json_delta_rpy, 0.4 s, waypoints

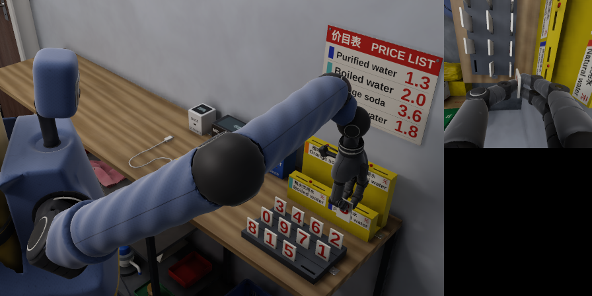R 796 -198 1027, 10 8 -99, 82 56 12, 0, tips 0 -10 175, 15 11 177, -15 11 177. Base. Camera 289 -1149 1884, 15 82 -55, 98 -18 -1

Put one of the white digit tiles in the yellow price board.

{"arm": {"position": {"x": 73.0, "y": 47.3, "z": -5.0}, "rotation": {"roll": 0.3, "pitch": -1.0, "yaw": 0.0}, "thumb": {"thumb_x": 0.0, "thumb_y": 23.7, "thumb_z": -13.1}, "index": {"index_x": 0.0, "index_y": -17.2, "index_z": -8.3}, "middle": {"middle_x": 0.0, "middle_y": -18.6, "middle_z": -8.4}}, "base": {"forward": 0.1, "left": 0.0, "turn_left": 0.0}}
